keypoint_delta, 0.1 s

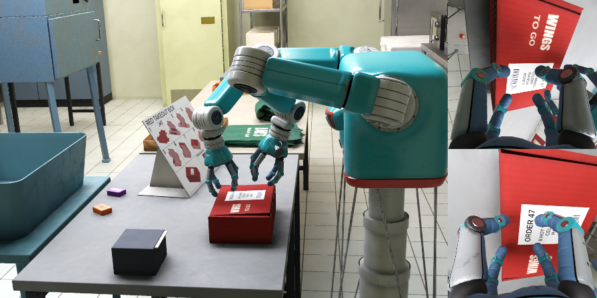R -22 600 1681, 20 98 0, 67 -13 -73, 50, tips 0 -32 123, 31 0 123, 0 32 123, -43 0 125. L 85 559 1635, -37 93 2, -64 -24 -73, 49, tips 0 32 123, 31 0 123, 0 -31 123, -31 0 123. Base. Camera 714, -1 28 96, 100 4 0

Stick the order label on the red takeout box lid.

R527499498481500504485506494t500500501i500500500m500500500r510500498 L485491452518511491516503507t500500500i501500500m500499500r499500500
